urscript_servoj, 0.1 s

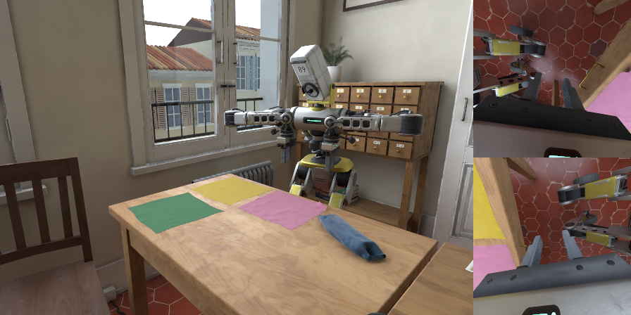R joints 92 32 -86 138 95 -92 16, 254 -80 843, 0 0 -100, -100 0 0, 40. L joints 97 49 -92 141 98 -88 1, 263 143 842, -4 -1 -100, 100 0 -4, 40. Torso joints 275. Base. Camera 1547 553 1210, -79 -57 -24, -58 81 -1
servoj([1.5986, 0.5566, -1.4955, 2.4000, 1.6504, -1.6111, 0.2722]) # right
rq_move(163) # right
servoj([1.6966, 0.8552, -1.6012, 2.4526, 1.7124, -1.5390, 0.0229]) # left
rq_move(161) # left
set_torso([0.275])
set_base([0.000, 0.000, 0.0000])

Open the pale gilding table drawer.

servoj([1.5991, 0.5544, -1.4956, 2.3991, 1.6511, -1.6119, 0.2734]) # right
servoj([1.6968, 0.8570, -1.6010, 2.4545, 1.7112, -1.5383, 0.0233]) # left
set_base([-0.006, 0.001, -0.0957])
